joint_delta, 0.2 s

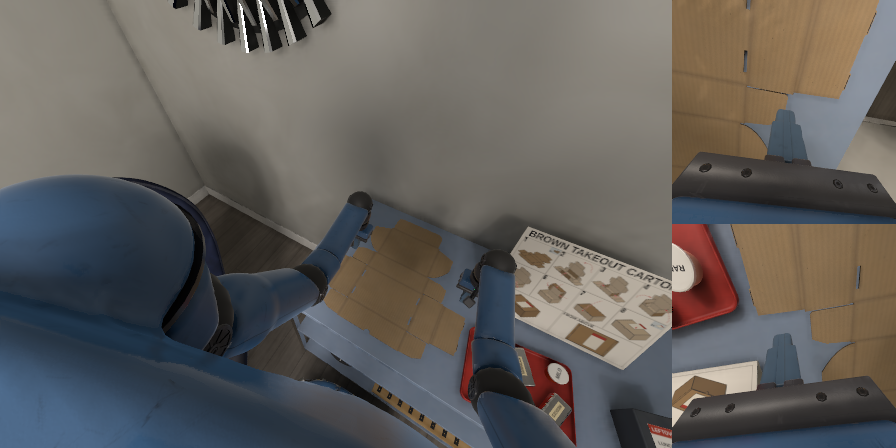R joints -8 28 62 0 -90 8, 597 -140 882, 0 0 -100, 0 100 0, 0. L joints 5 28 63 0 -90 -5, 597 259 881, 0 -1 -100, 0 100 -1, 0. Torso joints 782. Base. Head 31 52. Camera 96 44 1700, 52 32 -79, 52 -86 0

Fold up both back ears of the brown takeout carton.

R502497506501498498500 L498497507499497502500 B510523496
